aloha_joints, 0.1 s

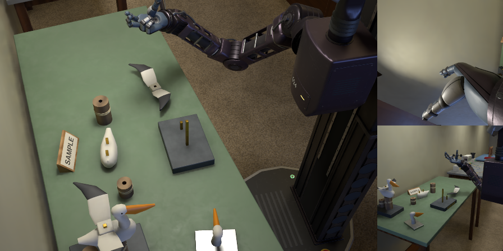R joints 23 30 11 107 -57 36 -93, 509 -238 1183, 5 47 88, 92 33 -22, 81, tips 13 -11 103, 20 89 104, 5 90 105, -9 33 56, -18 32 50. Torso joints 612. Base. Camera 596 768 1875, -13 -63 -76, -98 20 0
[0.395, 0.516, 0.198, 1.868, -0.999, 0.626, -1.623, 1.00, 0.013, -0.011, 0.103, 0.020, 0.089, 0.104, 0.005, 0.090, 0.105, -0.009, 0.033, 0.056, -0.018, 0.032, 0.050, 0.612, 0.000, 0.000, 0.000]

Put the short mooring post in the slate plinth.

[0.490, 0.503, 0.009, 1.801, -0.736, 0.467, -1.287, 1.00, 0.013, -0.010, 0.103, 0.020, 0.089, 0.104, 0.005, 0.090, 0.105, -0.009, 0.033, 0.055, -0.018, 0.032, 0.051, 0.611, 0.000, 0.000, 0.000]
